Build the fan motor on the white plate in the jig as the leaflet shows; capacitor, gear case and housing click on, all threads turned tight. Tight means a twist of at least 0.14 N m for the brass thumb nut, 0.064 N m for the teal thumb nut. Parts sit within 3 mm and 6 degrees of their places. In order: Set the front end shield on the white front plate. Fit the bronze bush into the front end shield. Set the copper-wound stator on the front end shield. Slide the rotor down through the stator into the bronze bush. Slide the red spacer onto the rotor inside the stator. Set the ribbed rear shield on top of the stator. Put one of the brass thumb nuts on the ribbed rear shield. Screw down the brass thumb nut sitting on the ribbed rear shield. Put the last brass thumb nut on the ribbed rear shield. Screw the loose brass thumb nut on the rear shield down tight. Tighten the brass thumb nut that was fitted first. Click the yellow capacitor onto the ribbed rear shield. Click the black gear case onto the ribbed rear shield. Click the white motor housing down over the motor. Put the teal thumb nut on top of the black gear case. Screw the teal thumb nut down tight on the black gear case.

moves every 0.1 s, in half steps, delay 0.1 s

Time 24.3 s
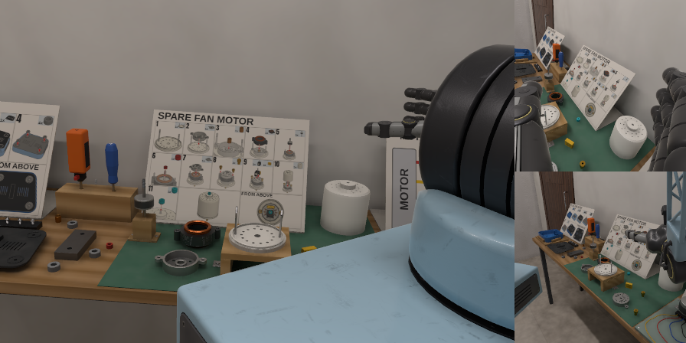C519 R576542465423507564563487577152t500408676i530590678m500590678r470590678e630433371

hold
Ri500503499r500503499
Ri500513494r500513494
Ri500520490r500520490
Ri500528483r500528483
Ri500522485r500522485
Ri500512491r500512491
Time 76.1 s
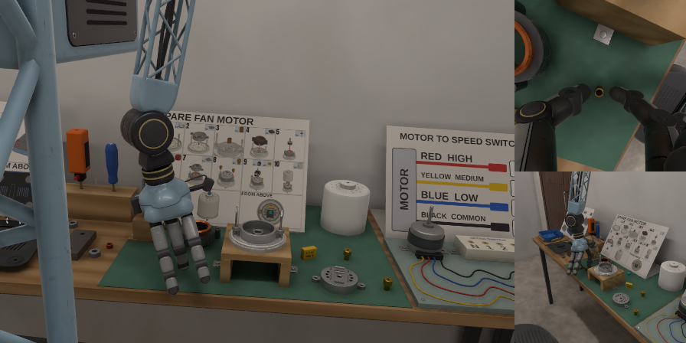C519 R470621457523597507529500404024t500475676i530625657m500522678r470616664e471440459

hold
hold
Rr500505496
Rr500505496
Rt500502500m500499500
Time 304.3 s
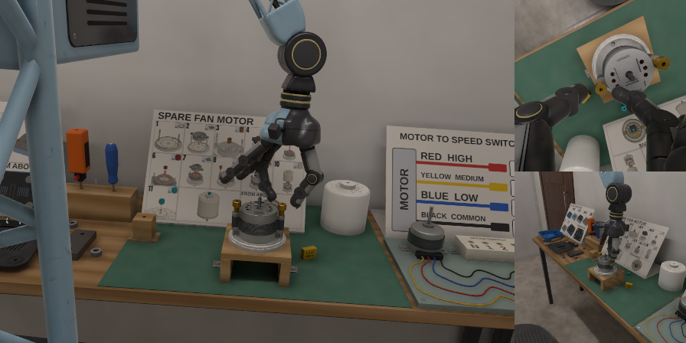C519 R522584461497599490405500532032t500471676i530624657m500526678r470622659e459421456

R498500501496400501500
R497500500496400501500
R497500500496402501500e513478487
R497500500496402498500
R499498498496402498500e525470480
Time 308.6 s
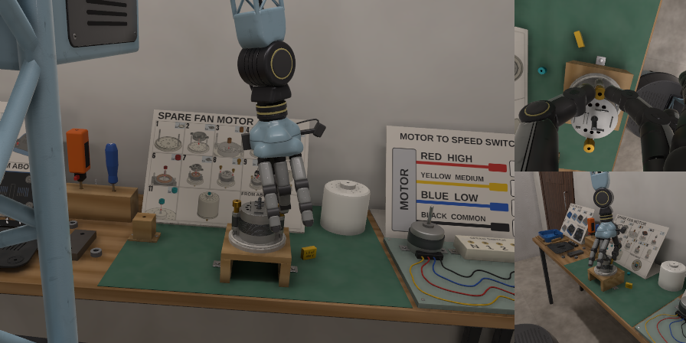C519 R522588461519598500504499400010t500482675i530605671m500515677r470604672e477410447

Ri500493504
Ri500495502r500497501
Rr500496501
hold
Ri500498501r500497501
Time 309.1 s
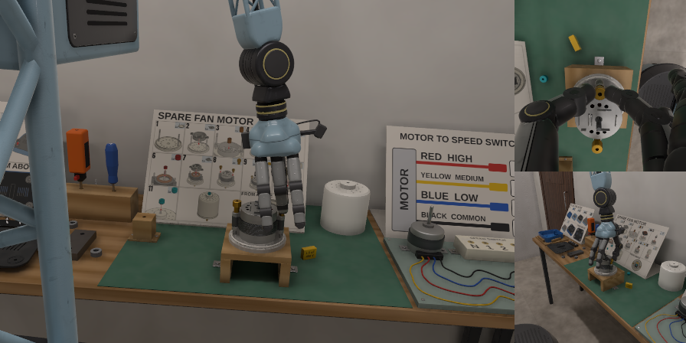C519 R522588461519598499495500400010t500482675i530596676m500515677r470596675e473411448

hold
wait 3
R500496500
hold
hold
R500496500500512500500
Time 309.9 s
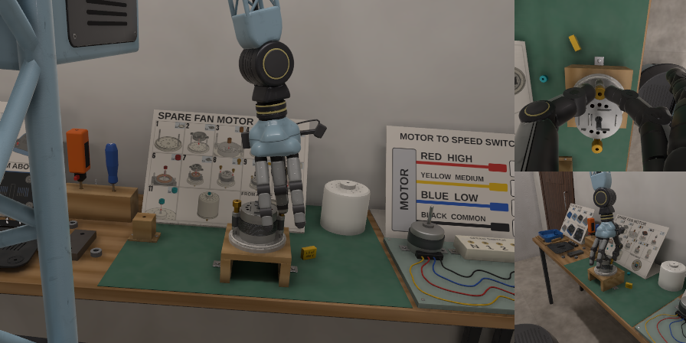C519 R522588461519598499496500400010t500482675i530594677m500515677r470594676e473411448

R500496500500522500500
R500496500500526500500
R500496500500526500500
R500496500500516500500
hold
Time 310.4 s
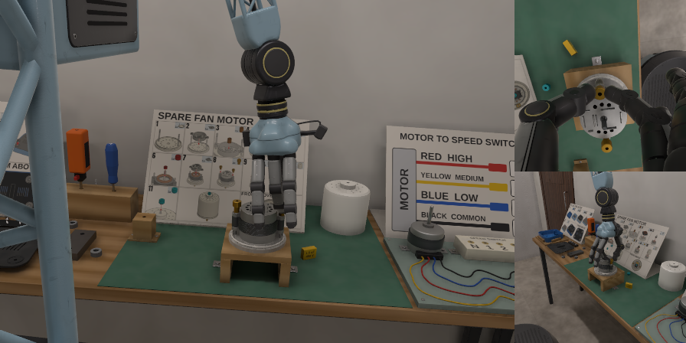C519 R522588461518598495477500403010t500482675i530594677m500515677r470594676e466413451

hold
hold
hold
R500496500500512500500e492502503
R501496502500522500500
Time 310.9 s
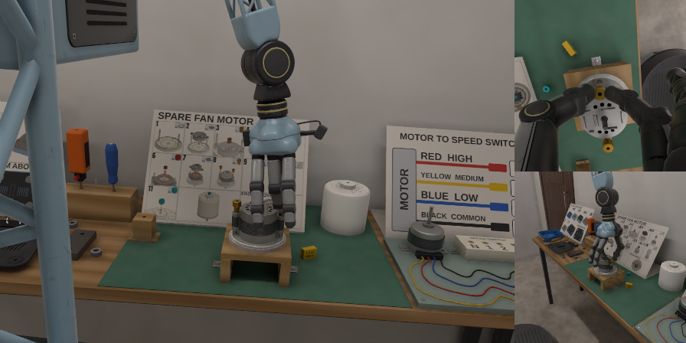C519 R522588461518598495474499404010t500482675i530594677m500515677r470594676e466414452

R501498502502526499500
R500496500502526499500
R500496500500516500500
hold
hold
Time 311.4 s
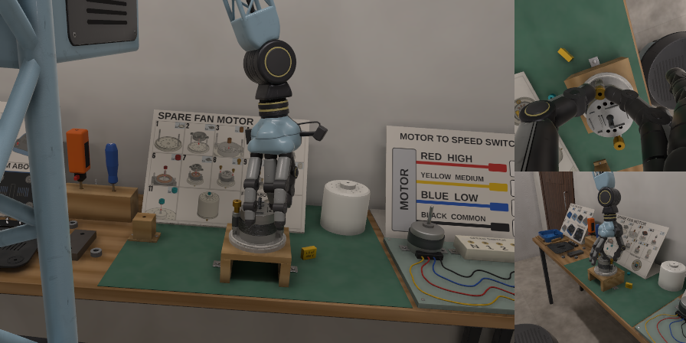C519 R522588461517598492458500409010t500482675i530594677m500515677r470594676e461416454

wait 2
Rt500515494m500477490
Rt500499500m500499500
Rm500501500
hold
Rt500500499
Rt500499499i500502499m500500499r500502499
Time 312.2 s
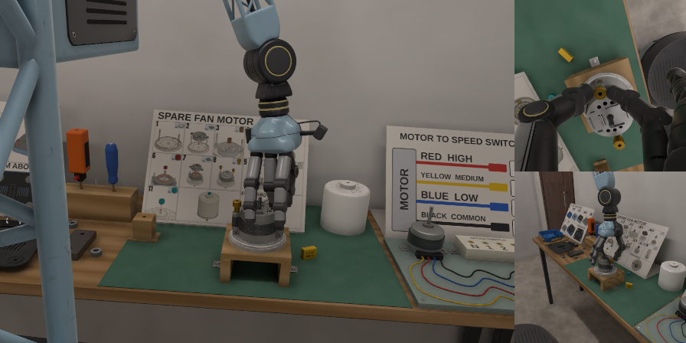C519 R522587461517598492458500409016t500479675i530594677m500518678r470594676e461416454

Rt500496500m500503499
Rt500495500m500504499
Rt500497500
Rt500499500i500514492m500502500r500513493
Ri500519489m500501501r500517491
Rt500500501i500520488m500501501r500521487
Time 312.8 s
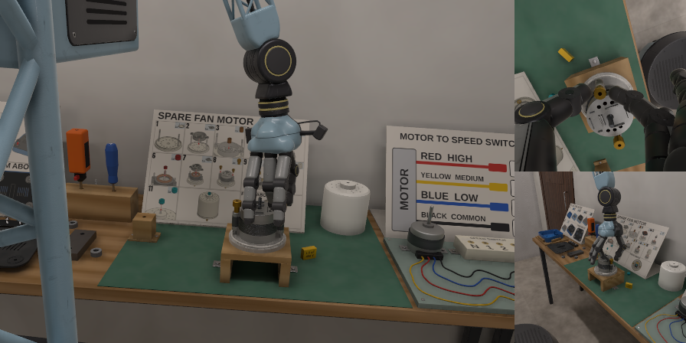C519 R522587461517598492458500409023t500476675i530602672m500522677r470602672e461416454

R500500500500494500500t500499501i500516489r500517488
R500500500500480500500i500510492
R500500497500470500500i500506495r500507495
R500500497500466500500
R499500498500466500500i500502498
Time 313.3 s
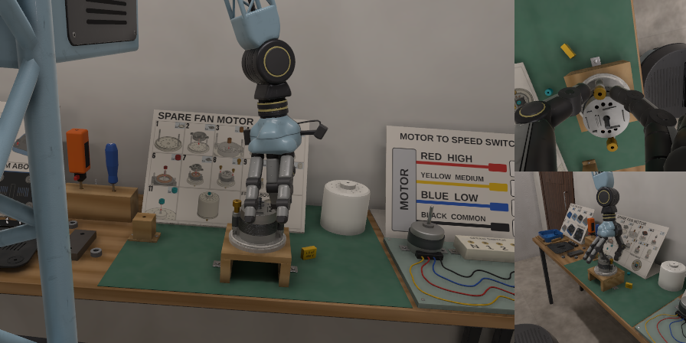C519 R522588461518598495476499403025t500475676i530624658m500523678r470624657e466413452

R500498500500468500500
R500498500500468500500i500501499
R500500500501466502500i500504497
R500500497501466502500
R502498499501466502500i500502498
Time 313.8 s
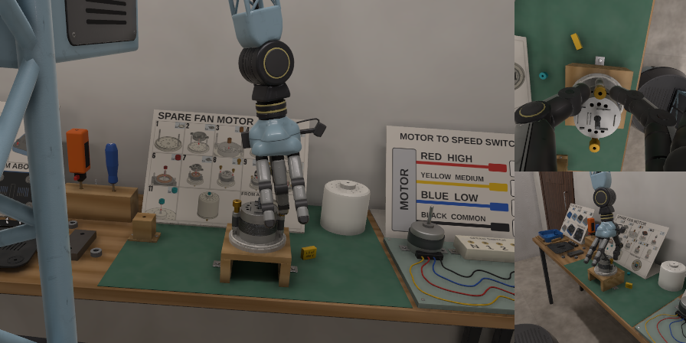C519 R522587461519598501507499400025t500475676i530624657m500523678r470624657e477409447

R500498500500474500500
hold
hold
hold
hold
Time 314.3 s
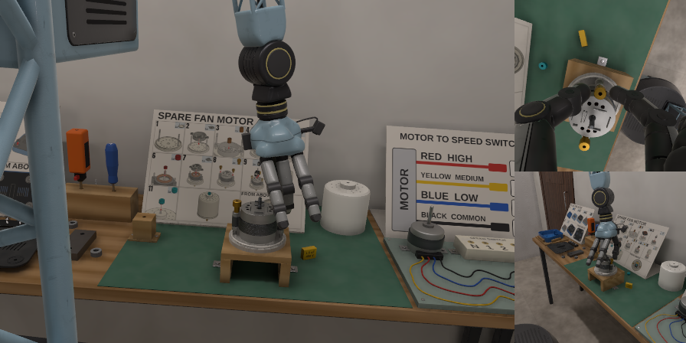C519 R522587461519598503519499402025t500475676i530625657m500523678r470624657e480408445

hold
hold
R499502498
hold
R500502500
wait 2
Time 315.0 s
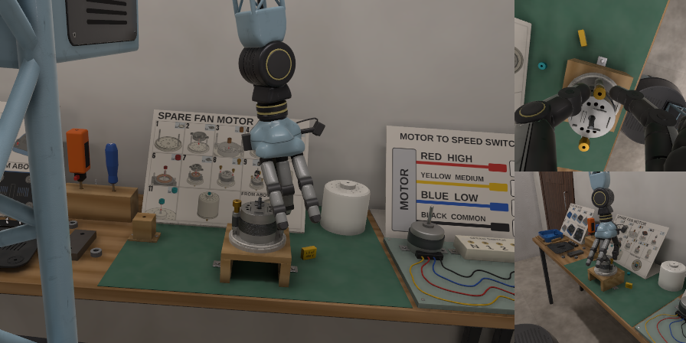C519 R522588461519598503518499402025t500475676i530625657m500523678r470624657e481409445

Rt500502500m500498500
Rt500505500m500495500
Rt500505500m500495500
Rt500505500m500495500
Rt500505500m500495500
Rt500501500m500498500
Rt500511496i500496503m500484493r500497502
Rt500521490i500493506m500468483r500494505
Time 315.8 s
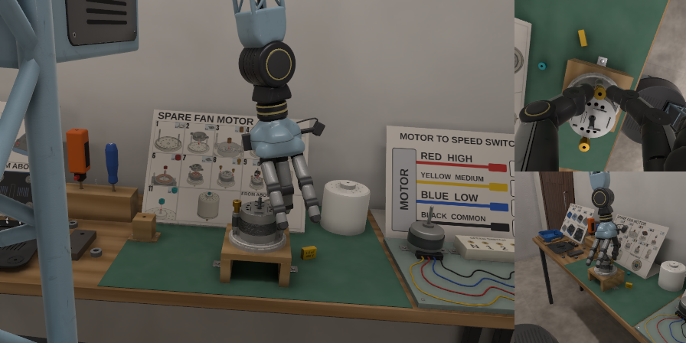C519 R522588461519598503518499402014t500480676i530625657m500518679r470624657e481409445

Rt500529485i500493506m500457474r500493506
Ri500492506m500459475r500492506
R499498498500502500500t500528485i500492506m500458475r500492506
R500498500500512500500i500492506r500492506
R500498500500526500500i500492505r500492505
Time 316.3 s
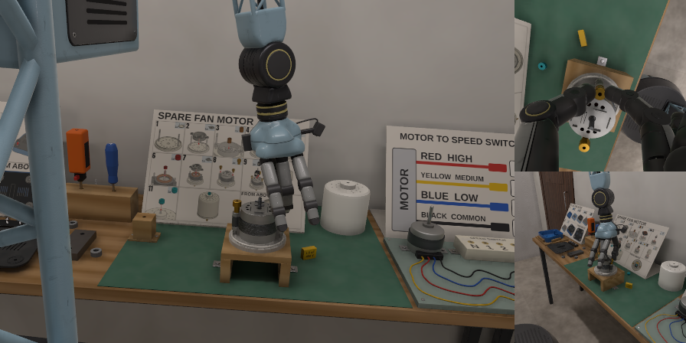C519 R522588461519598503517499401010t500482675i530613666m500515677r470613666e480409445

R500498500502532499500i500492505r500492505
R500498500502532499500t500528486i500492505r500492505
R500496500500520500500i500492505r500492505
Ri500492504
R500498500
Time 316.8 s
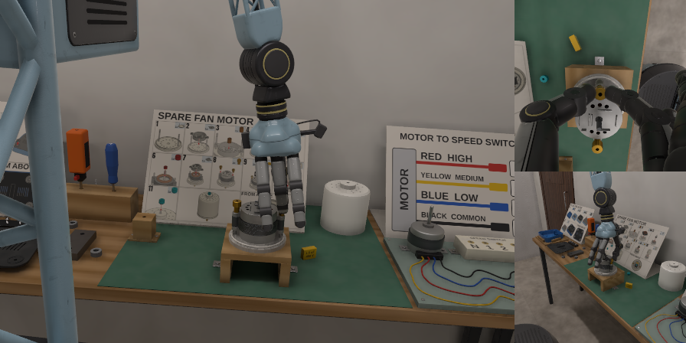C519 R522588461519598499495500400010t500482675i530601674m500516677r470601674e473411449

hold
Ri500497501
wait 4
R500496500
hold
hold
R500496500500518500500e471506512
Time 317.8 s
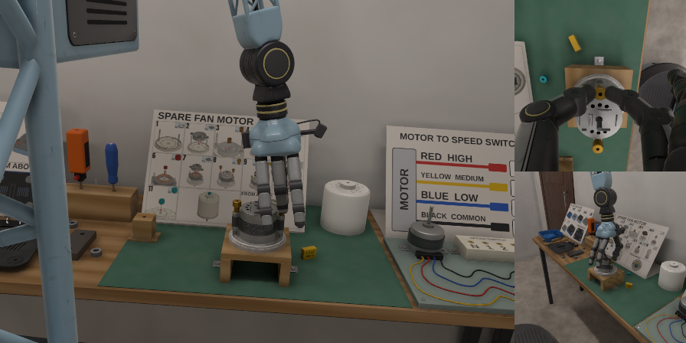C519 R522588461519598498495499400010t500482675i530595676m500516677r470599675e473411449

R500496500500530500500
R500496500500524500500
hold
hold
hold
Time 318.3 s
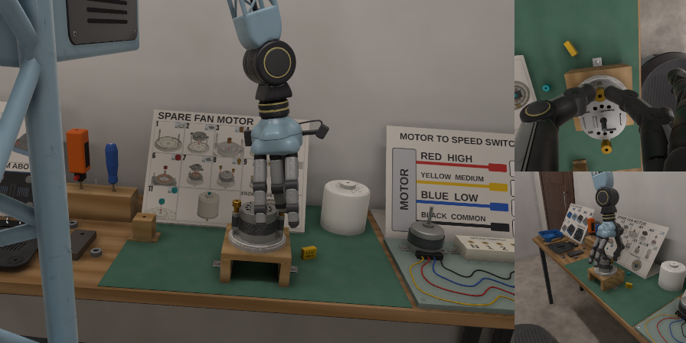C519 R523588461518598496480500402009t500483675i530595676m500515677r470599675e467413451

hold
Rt500514494m500477490
Rt500500499m500499500
Rt500499500m500501500
hold
Rt500500499m500500499
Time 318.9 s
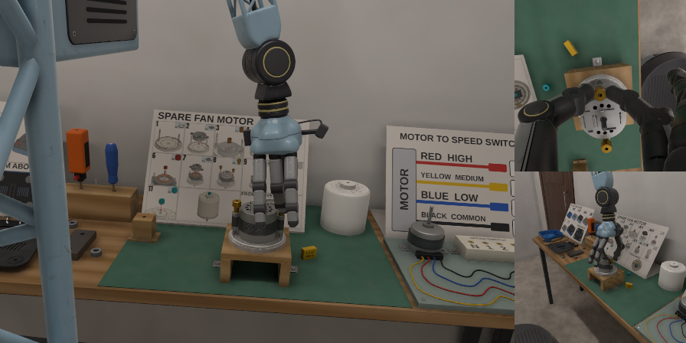C519 R522587461518598496480499402015t500480675i530595676m500518678r470599675e467413451

Rt500500499m500500499
Rt500496499i500502499m500504499r500502499
Rt500495500i500515492m500506499r500513492
Rt500494501i500517491m500505500r500515491
R500500500t500497501i500516490r500514491
Rt500499501i500515489r500511492
Ri500513490m500500501
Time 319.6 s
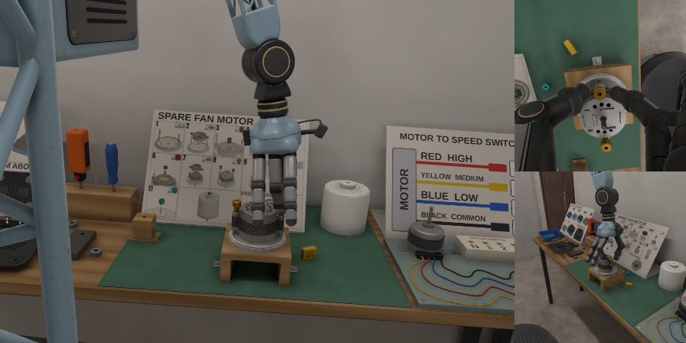C519 R522587461518598496480499402026t500474675i530612666m500523677r470615666e466413451

R500500500500492500500r500506495
R500500500502478499500i500505496r500505495
R499500498502468499500r500505495
R500500497500466500500r500505496
R499500498500466500500r500503497
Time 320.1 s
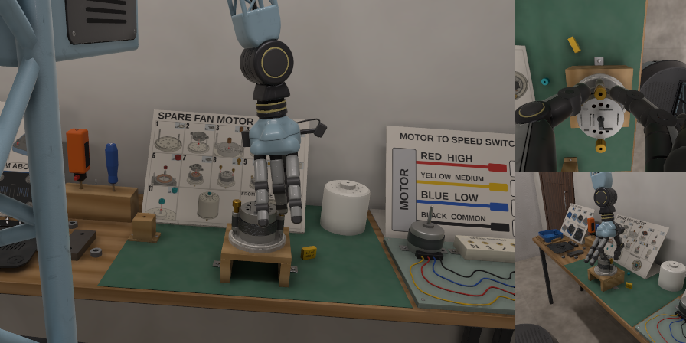C519 R522587461519598499497500400026t500474676i530624657m500523678r470620661e474410448

R498500501501466502500r500505496
R500498500501474502500r500502498
R500498497501486502500
R497500500
R498500501500500500500
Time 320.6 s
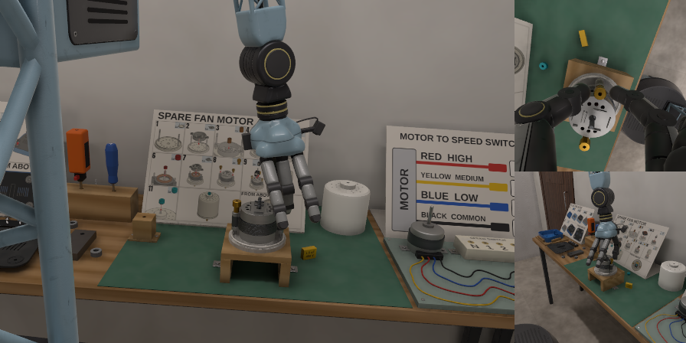C519 R522587461519598504519500402026t500474676i530624657m500523678r470625657e482408444

hold
hold
hold
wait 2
R500502497
hold
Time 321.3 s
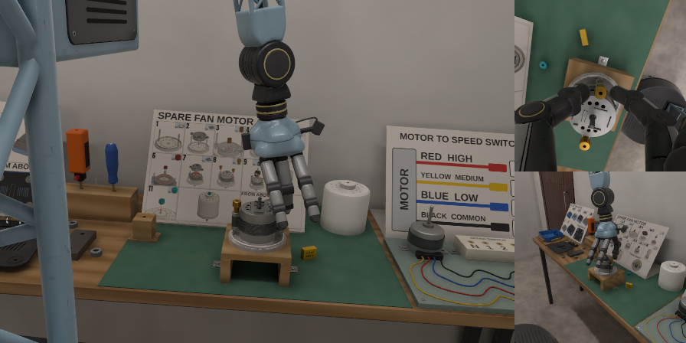C519 R522587461519598504519500402026t500474676i530624657m500523678r470625657e482408444

hold
R500500500
hold
Rt500502500m500498500
Rt500505500m500495500
Rt500505500m500495500
Rt500505500m500494500
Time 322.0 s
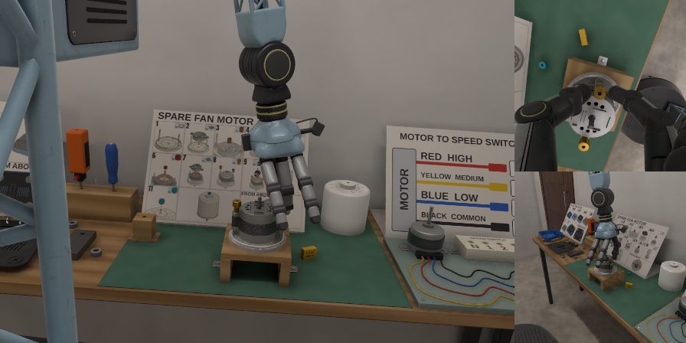C519 R522588461519598504519500402018t500478676i530624657m500520678r470625657e482408444

Rt500505500m500494500
Rt500501500m500498500
Rt500510496i500497502m500484493r500497503
Rt500521490i500493506m500468483r500493506
Rt500529485i500492506m500457474r500493506
Ri500492506r500492506
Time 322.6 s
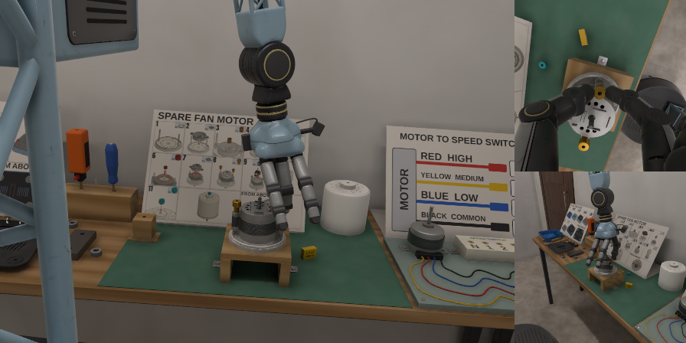C519 R522588461519598504519500402011t500481675i530620661m500516678r470620661e482408444

R500498500500502500500t500528486i500492506r500492506
R500498500500514500500i500492505r500492506
R498498501500526500500i500492505r500492505
R498498501500532500500i500492505r500492505
R501498502500530500500i500492505r500492505
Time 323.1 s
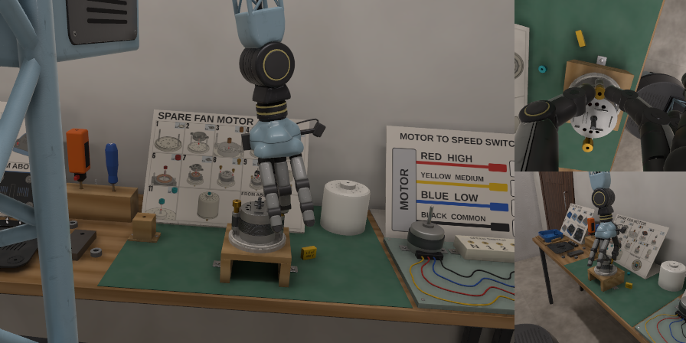C519 R522588461519598501506500400010t500481675i530608669m500515677r470608669e476410447

R501498502499520498500i500492505r500492505
Ri500491504
hold
R500498500
hold
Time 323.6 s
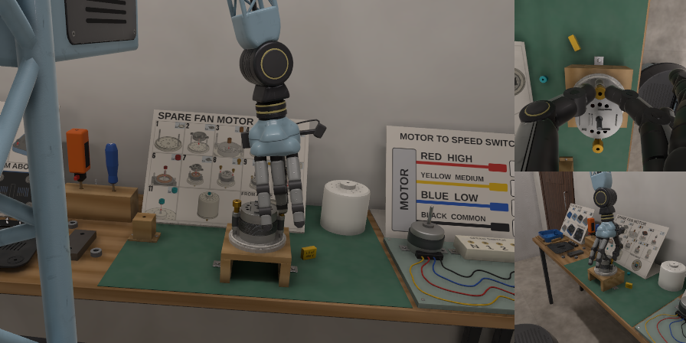C519 R522588461519598498495499400010t500482675i530595676m500515677r470600675e471412450

hold
R500498500500516500500
R500498500502530499500
R500498500502524499500
hold
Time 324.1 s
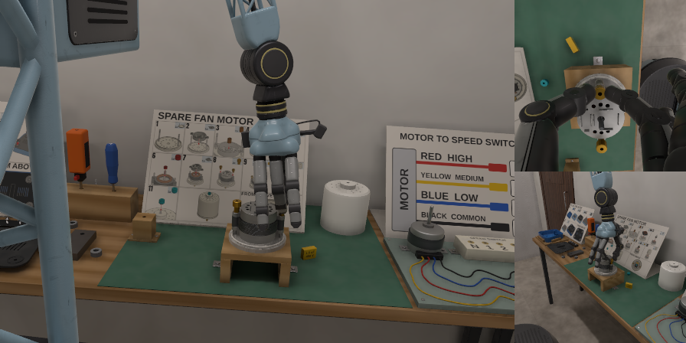C519 R522588461519598496482500402010t500482675i530595676m500515677r470599675e466413452

hold
hold
hold
R500498500500518500500
R500498500500530500500
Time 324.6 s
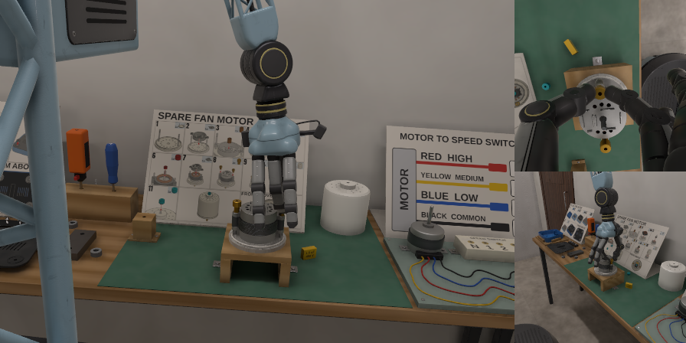C519 R522588461519598496480500402010t500482675i530595676m500515677r470599675e464414452

R500498500500524500500
hold
hold
hold
hold
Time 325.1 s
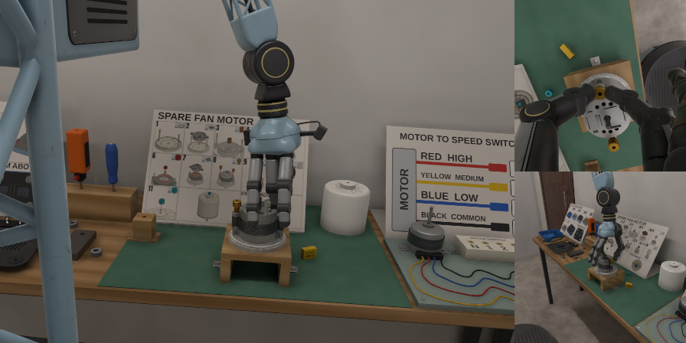C519 R522588461518598493468499405010t500482675i530595676m500515677r470599675e460416454

R500498500500518500500
R501498502500530500500
R500498500502524499500
R500498500
R500496500500502500500
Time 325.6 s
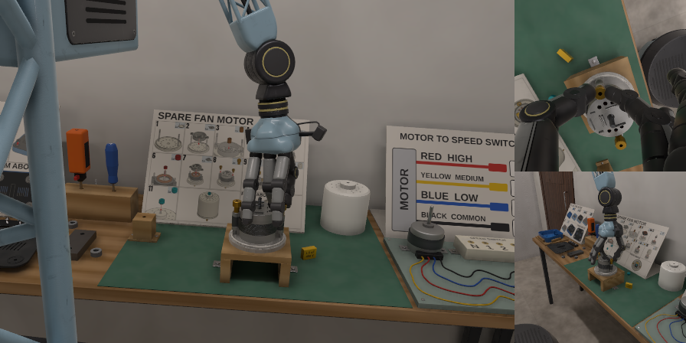C519 R522588462517598491455500411010t500482675i530595676m500515677r470599675e456419456

hold
R500498500
hold
hold
hold
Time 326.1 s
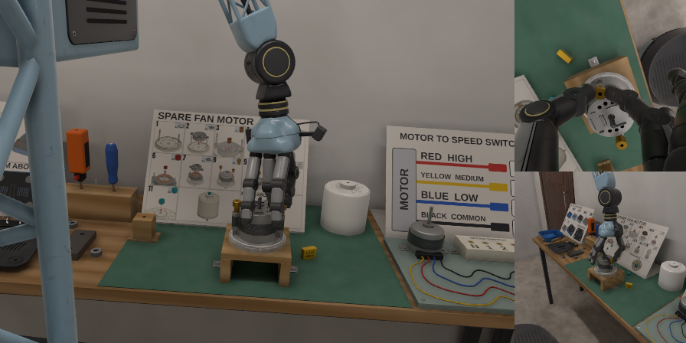C519 R522588462517598491455499411010t500482675i530595676m500515678r470599675e455419456

hold
R500496500
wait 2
Rt500521490i500500501m500467482
Rt500507497i500500501m500488495
Rt500499500i500499500m500500501
Ri500499500m500501500
Rt500499500i500500499
Rm500500499
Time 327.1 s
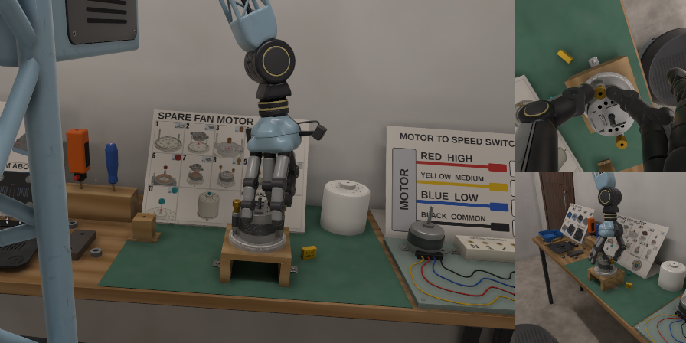C519 R522587462517598491454500411015t500480675i530594676m500518678r470599675e455419456

Rt500497500i500503499m500502499r500502499
Rt500495500m500504499
hold
Rt500498500i500510495m500503500r500509494
Ri500517490r500513492
Ri500519488r500514491
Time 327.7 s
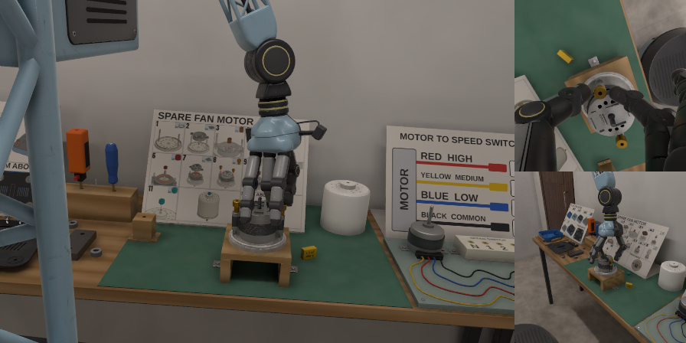C519 R522587462517598491454500411024t500475675i530606671m500522678r470608670e455419456

R500500500500498500500i500516489r500513491
R500500500500486500500i500511491r500510491
R502498499500472500500t500499500i500507494r500508493
R500498497500464500500r500505496
R499500498500464500500r500503497
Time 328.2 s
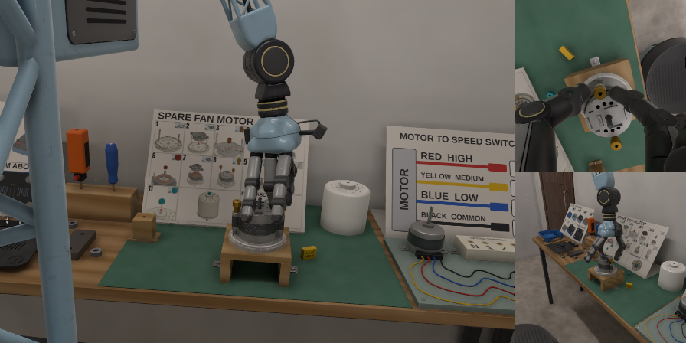C519 R522587461518598494470500405024t500475675i530623658m500523678r470620661e460416454

R499500498501464502500i500501499r500504496
R499500498501464502500
R502498499501464502500
R500500497500466500500
R500500500500466500500
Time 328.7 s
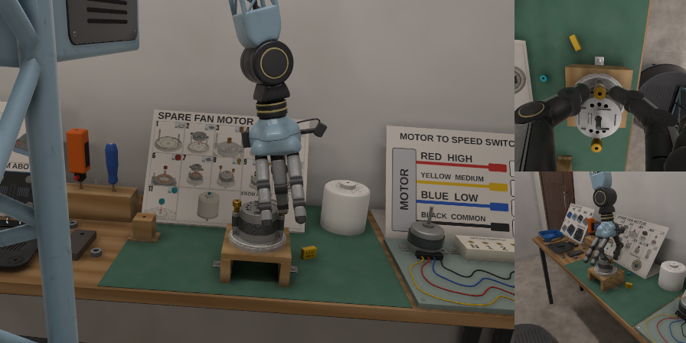C519 R522587461519598500503499400025t500475675i530624657m500523678r470624657e474410448

R500500500501468502500
R500498500501480502500
hold
R498500501500498500500
hold
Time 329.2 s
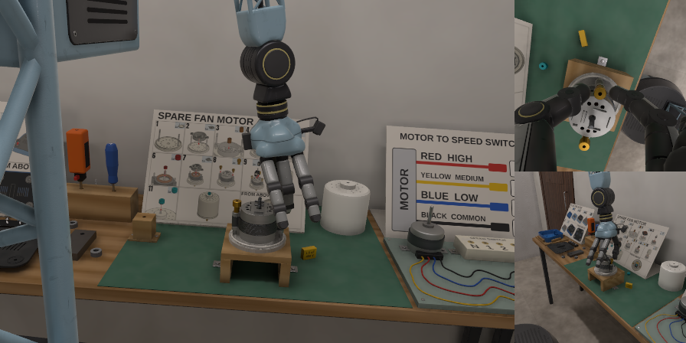C519 R522587461519598503519500402025t500475675i530624657m500523678r470624657e481408445

hold
hold
R497500500
hold
R499502498
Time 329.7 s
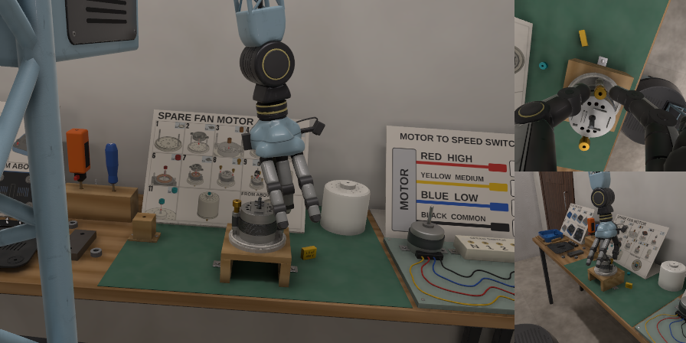C519 R522587461519598503519500402025t500475675i530624657m500523678r470624657e481408445

R499502498
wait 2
R500500500
hold
Rt500503500m500498500
Rt500504500m500496500
hold
